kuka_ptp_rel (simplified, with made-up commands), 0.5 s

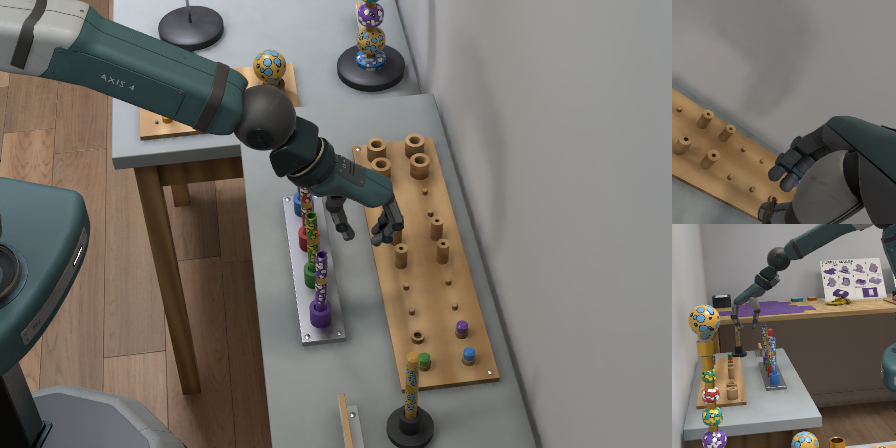R joints -12 9 108 27 0, 581 123 142, 0 0 -100, 98 20 0, 21, tips 15 29 124, 24 65 125, 7 65 125. Torso joints 491. Base. Camera 835 -831 1210, -20 65 -73, 96 27 -2

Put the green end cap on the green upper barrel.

PTP_REL {A1 6.84, A2 13.28, A3 -9.27, A4 -3.62, A5 0.15}
GRIP(20.7)
